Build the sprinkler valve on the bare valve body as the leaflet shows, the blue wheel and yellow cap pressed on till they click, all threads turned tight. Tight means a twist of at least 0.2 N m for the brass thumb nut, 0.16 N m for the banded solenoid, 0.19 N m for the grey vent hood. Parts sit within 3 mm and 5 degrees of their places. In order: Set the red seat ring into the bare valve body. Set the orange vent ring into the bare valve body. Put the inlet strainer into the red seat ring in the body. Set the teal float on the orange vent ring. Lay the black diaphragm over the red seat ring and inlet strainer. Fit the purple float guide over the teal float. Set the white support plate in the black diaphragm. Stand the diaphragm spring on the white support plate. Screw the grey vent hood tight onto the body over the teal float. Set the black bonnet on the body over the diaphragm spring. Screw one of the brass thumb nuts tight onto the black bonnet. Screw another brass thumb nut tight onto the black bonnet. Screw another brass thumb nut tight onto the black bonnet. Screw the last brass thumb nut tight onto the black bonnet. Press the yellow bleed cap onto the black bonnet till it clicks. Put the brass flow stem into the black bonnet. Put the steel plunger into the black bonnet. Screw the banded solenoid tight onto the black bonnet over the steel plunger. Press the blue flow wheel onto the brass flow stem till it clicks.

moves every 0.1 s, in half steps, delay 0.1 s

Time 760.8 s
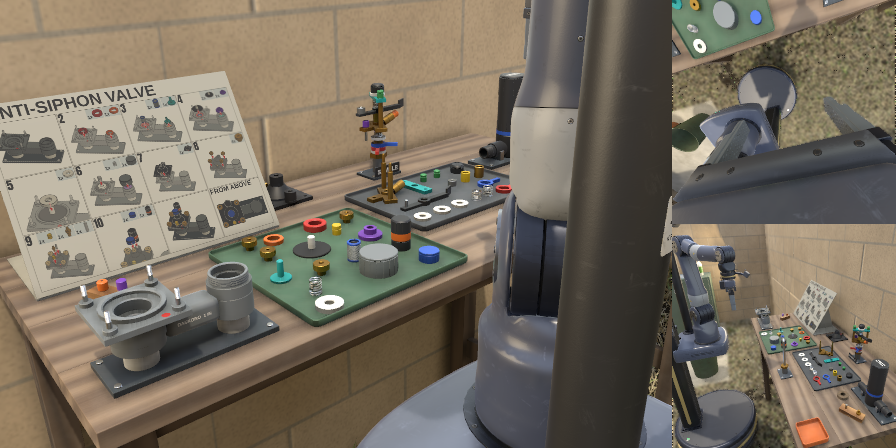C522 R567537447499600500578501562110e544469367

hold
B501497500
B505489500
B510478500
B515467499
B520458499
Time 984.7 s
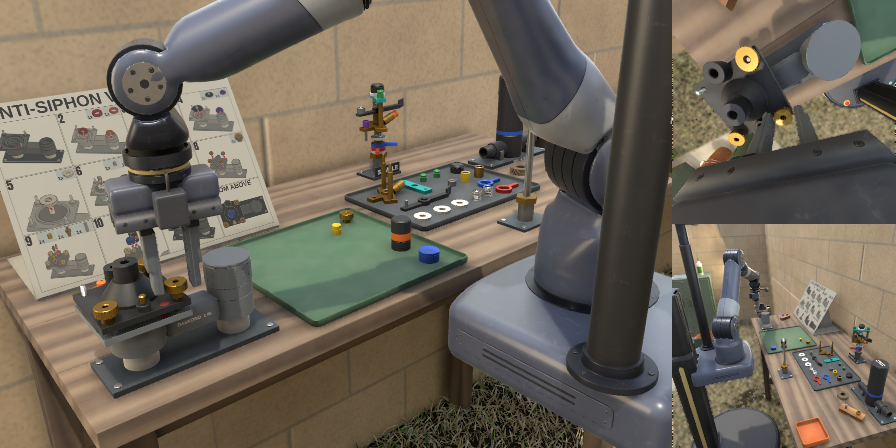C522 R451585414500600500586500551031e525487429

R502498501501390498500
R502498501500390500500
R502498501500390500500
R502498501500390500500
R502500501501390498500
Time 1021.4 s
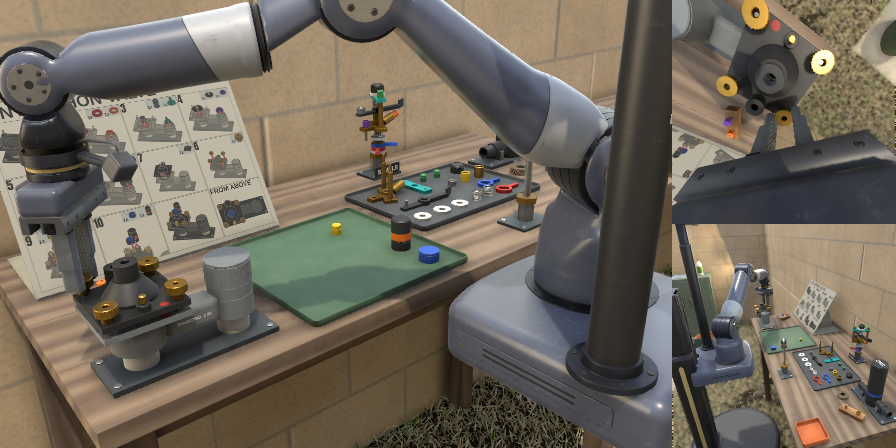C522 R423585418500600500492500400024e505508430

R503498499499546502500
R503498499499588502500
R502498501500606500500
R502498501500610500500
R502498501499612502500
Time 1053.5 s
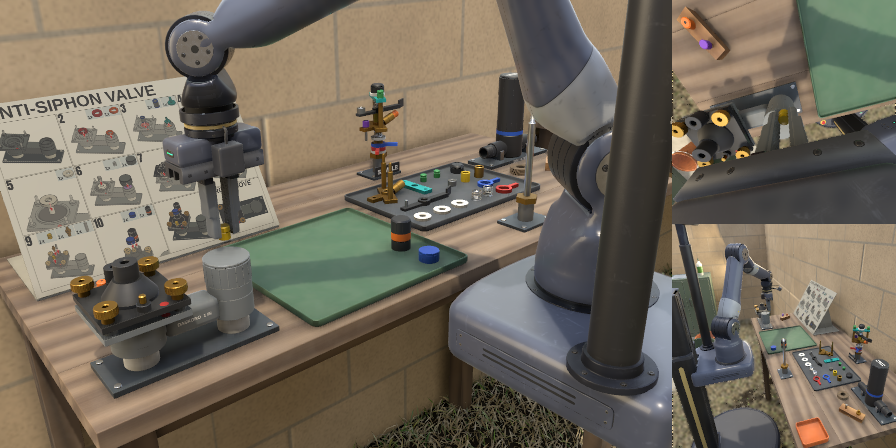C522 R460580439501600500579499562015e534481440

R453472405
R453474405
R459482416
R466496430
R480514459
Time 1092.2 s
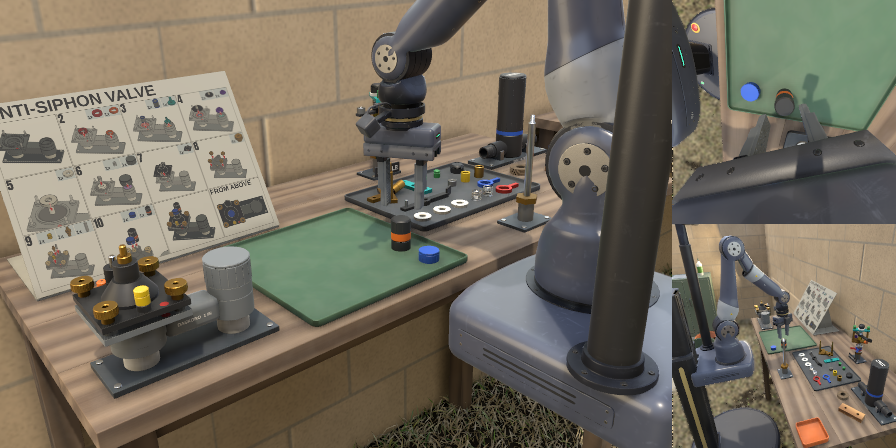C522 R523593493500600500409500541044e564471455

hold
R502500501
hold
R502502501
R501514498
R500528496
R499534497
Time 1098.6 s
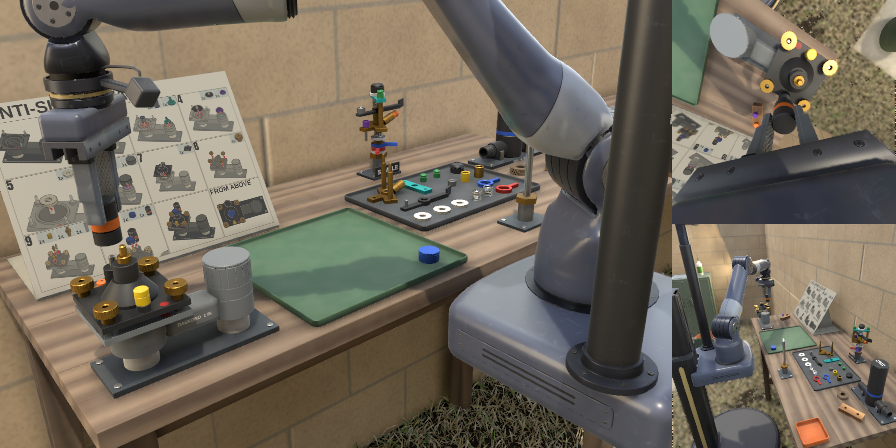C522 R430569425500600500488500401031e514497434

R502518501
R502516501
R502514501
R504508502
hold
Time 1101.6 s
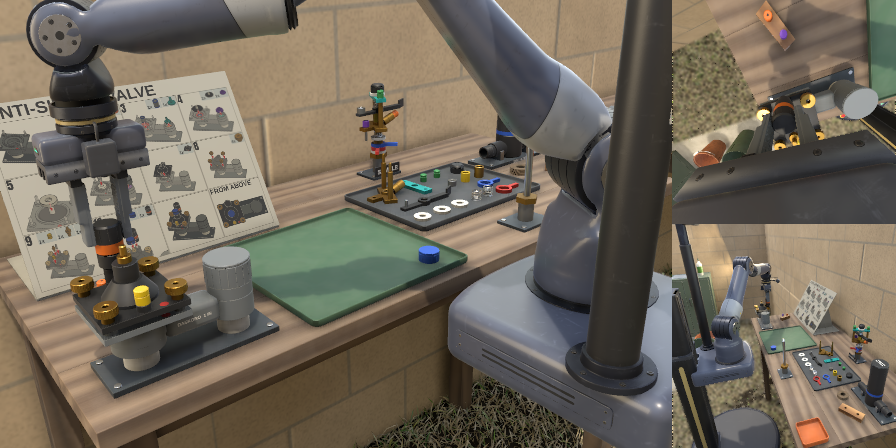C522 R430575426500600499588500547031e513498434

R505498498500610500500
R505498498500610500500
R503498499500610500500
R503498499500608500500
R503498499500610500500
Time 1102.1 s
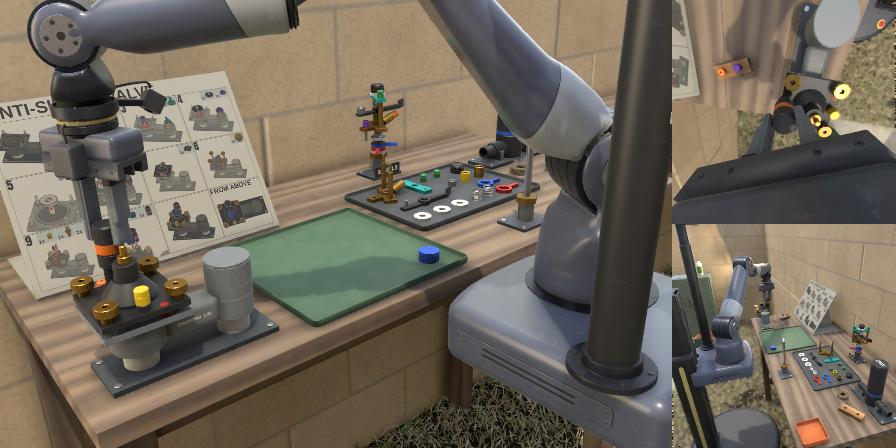C522 R430575426500600500585500447031e513498434

R503498499500604500500
R503498499500564500500
R503498499500522500500
hold
hold
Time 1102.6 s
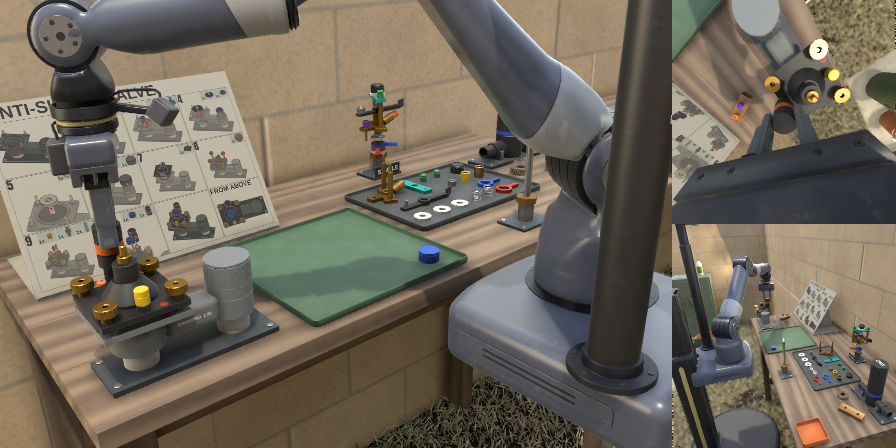C522 R430575426500600500531500405031e513498434

R502498501500500500510
R502498501500500500506
hold
hold
R502498501500492500500
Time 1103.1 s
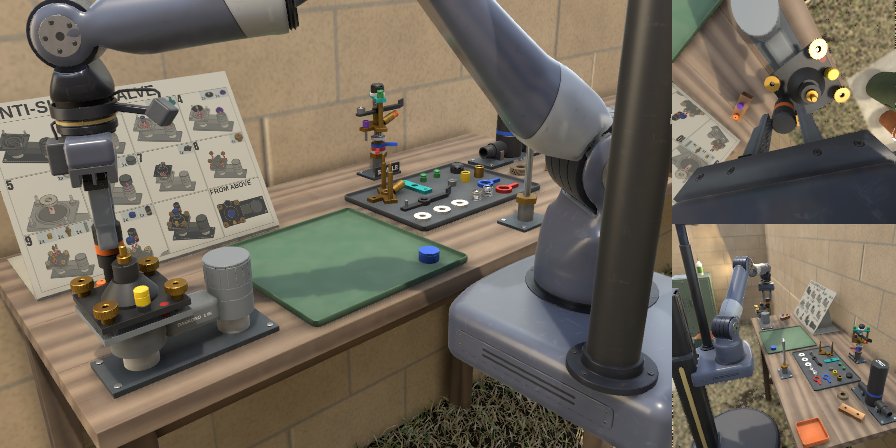C522 R430575425500600500531500405037e513498434

R503498499500454500500
R503498499500412500500
R502498501500394500500
R504496502500392500500
R504496502500392500500
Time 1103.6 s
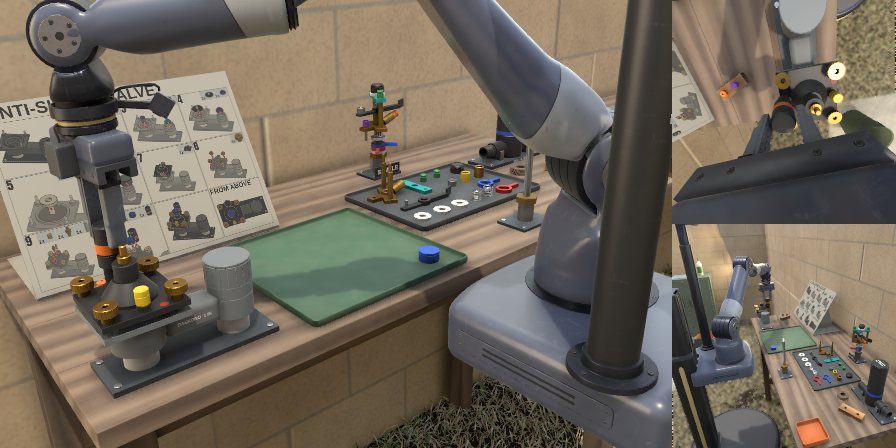C522 R430575425500600500577500436037e513498434

R502498501500390500500
R502498501500390500500
R502498501500390500500
R504498502500390500500
R504498502501390498500
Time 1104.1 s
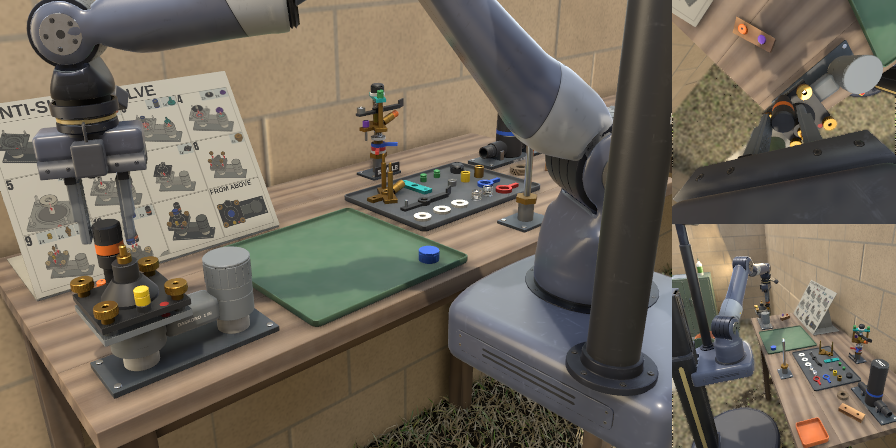C522 R430575425500600500594500533037e513497434

R502498501501392498500
R503498499500390500500
R503498499500392500500
R502498501500390500500
R502500501500390500500
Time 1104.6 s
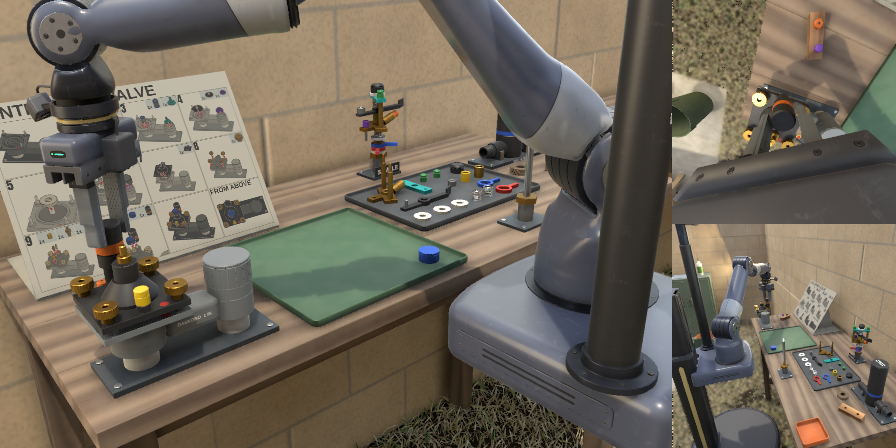C522 R430575425500600500528500596037e513497434

R502498501500390500500
R502498501500392500500
R502498501501392498500
R502498501503390499500
R502498501500390500500
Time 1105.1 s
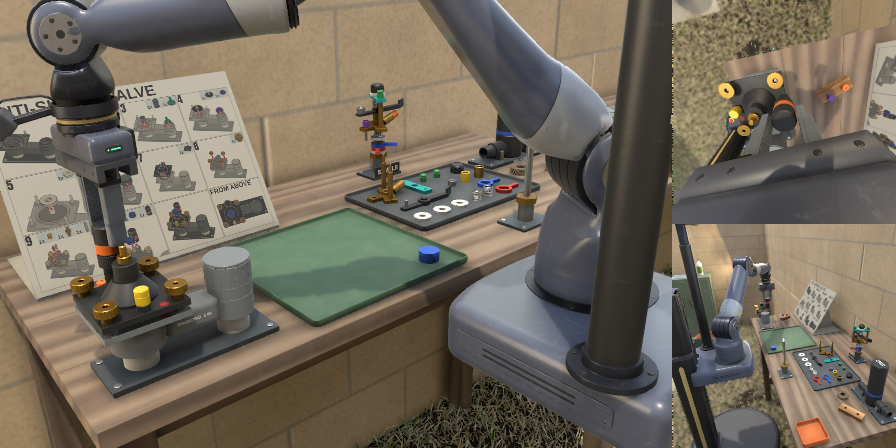C522 R430575426500600500432500573037e513498434

R504498502500390500500
R504498502500390500500
R503498499500390500500
R502498501500390500500
R502498501500392500500
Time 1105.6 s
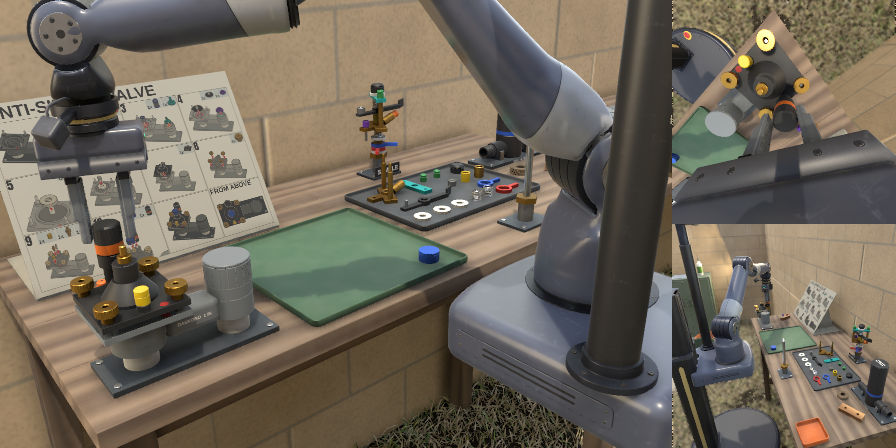C522 R430575426500600500406500467037e513497434

R502498501500392500500
R503498499500390500500
R503500499500398500500
R502500501500436500500
R502498501500478500500
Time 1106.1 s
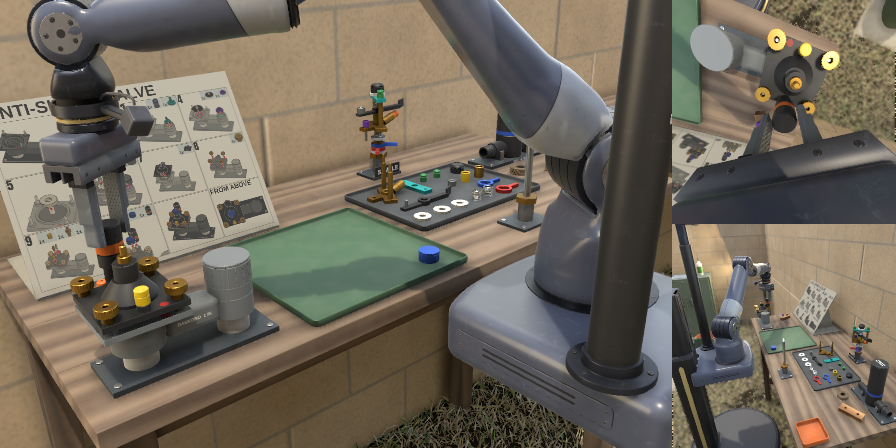C522 R430575425500600500479500402037e513497434

hold
R502498501500502500484
hold
hold
hold
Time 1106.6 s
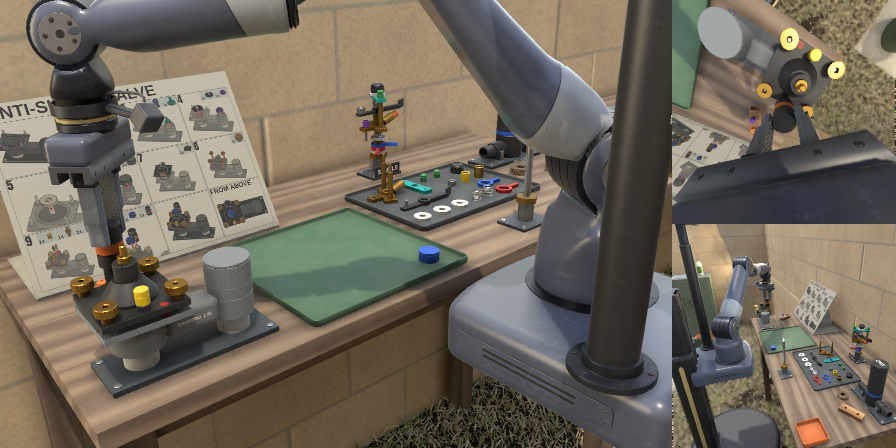C522 R430575425500600500488500401032e513498434

R504498502500508500500
R504498502500546500500
R504498502500588500500
R504498502499606502500
R504498502501610503500
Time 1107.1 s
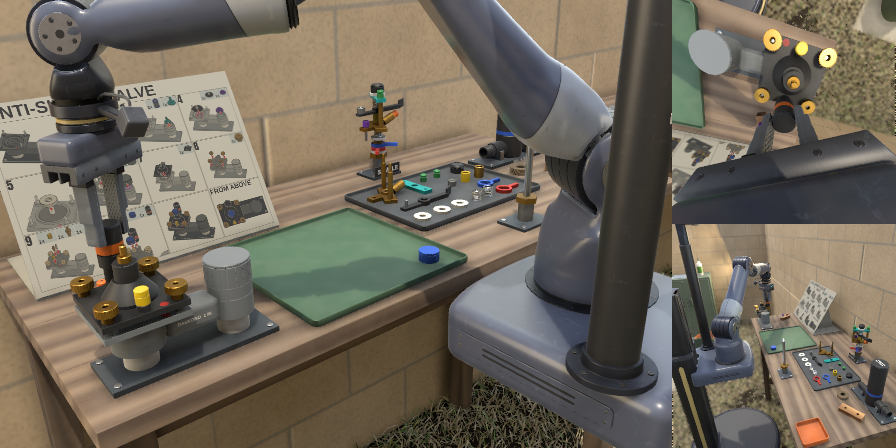C522 R430575425500600500465500406031e513498434

R504498502501612503500
R503498503499612502500
R503498503499612502500
R503498503501612503500
R505498504501612503500
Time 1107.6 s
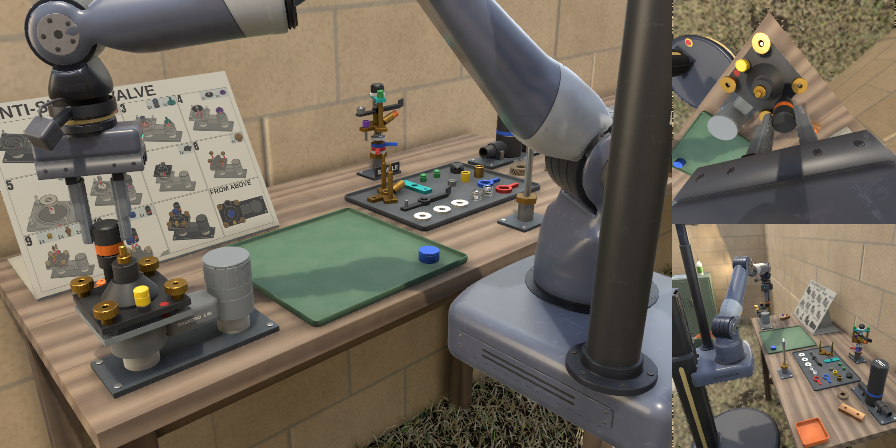C522 R430575425500600500400500493031e513498434

R506498502501612503500
R506498502501612503500
R506498502502610501500
R506498502502610501500
R507498503502610501500
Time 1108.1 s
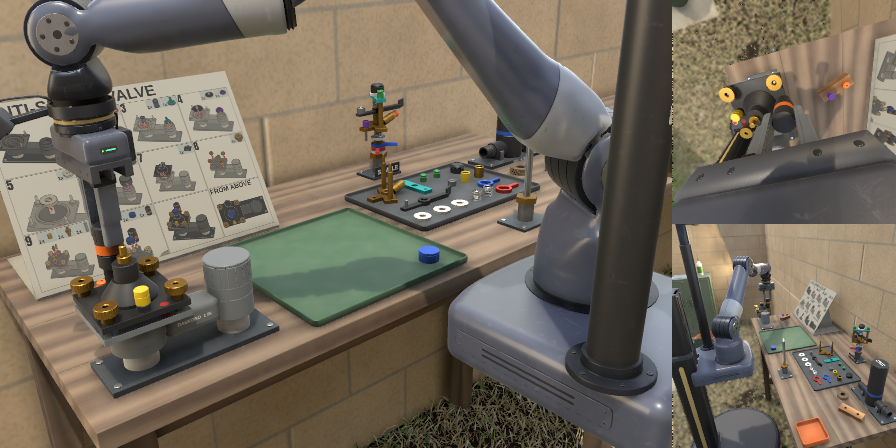C522 R430575425501600500436501577031e513498434

R507498503502612501500
R508498501502612501500
R508498501502610501500
R506498500502610501500
R506498500502610501500
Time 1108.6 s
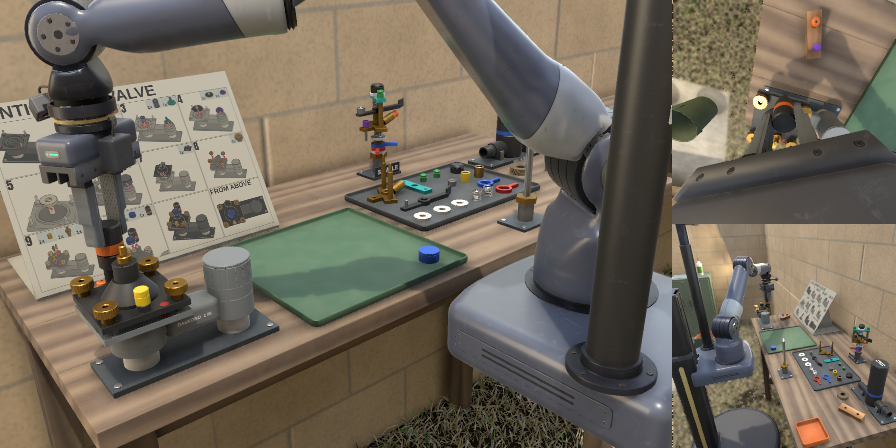C522 R430575426500600499544500590031e513498434

R506498500502610501500
R506498500502612501500
R506498500502610501500
R504498500502612501500
R504498500502610501500
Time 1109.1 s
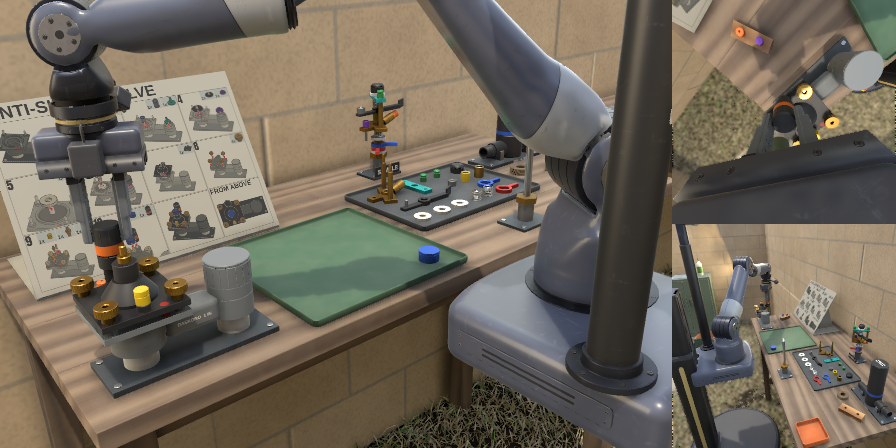C522 R430575426500600499598500518031e513498434

R504498500500612500500
R504498500500612500500
R504498500502610501500
R504498500502602501500
R503498499502564501500
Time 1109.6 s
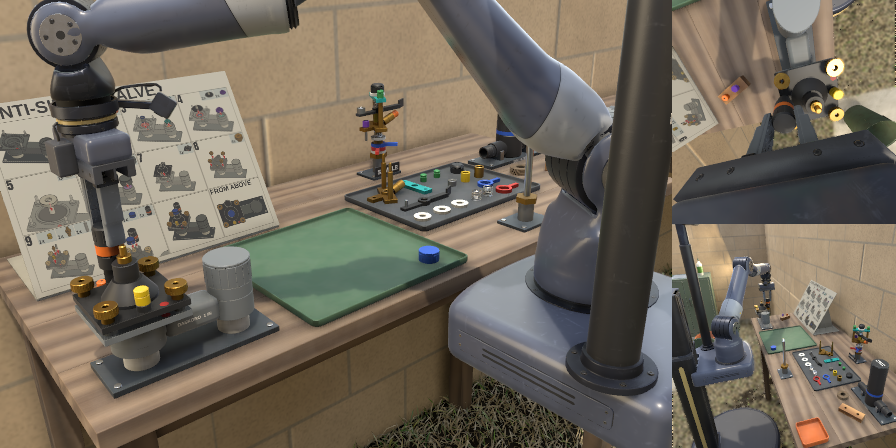C522 R430575426500600499556499417031e513498434

R502498501502522501500
hold
hold
R502498501502500501510
R502498501502500501506
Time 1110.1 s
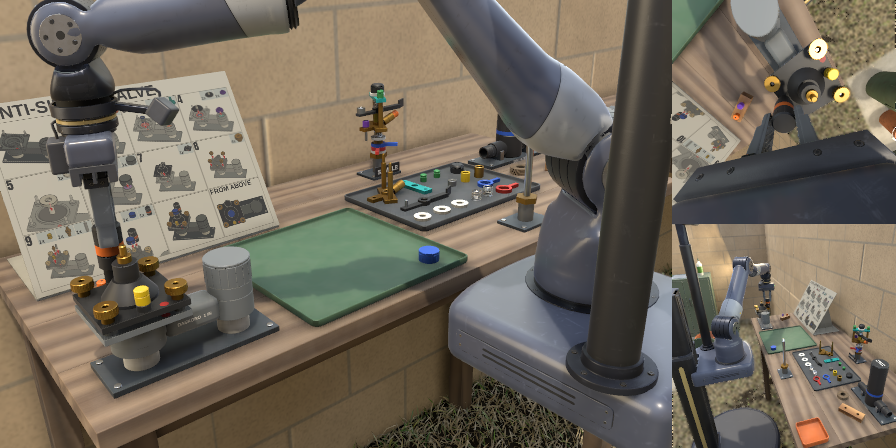C522 R430575425500600500531499405031e513498434

hold
hold
R504498502500474500500
R504498500500430500500
R502498501500402500500
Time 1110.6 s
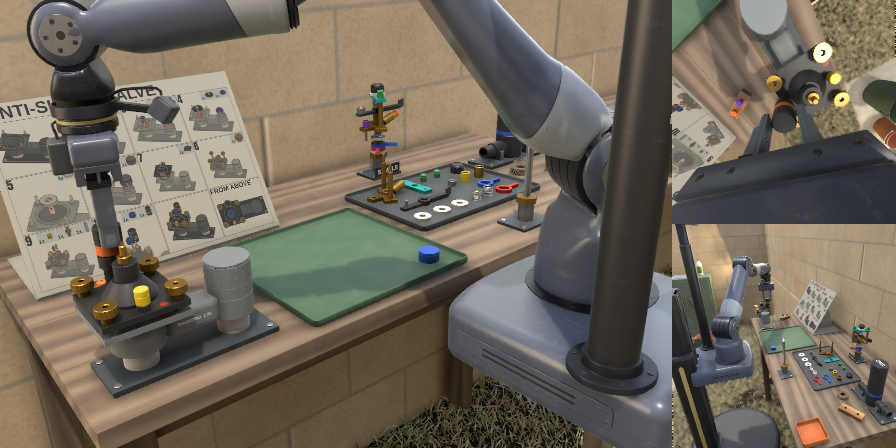C522 R430575426500600500545500411037e513498434

R502500501500392500500
R502500501501390498500
R503498499501390498500
R503498499500390500500
R504498502500390500500
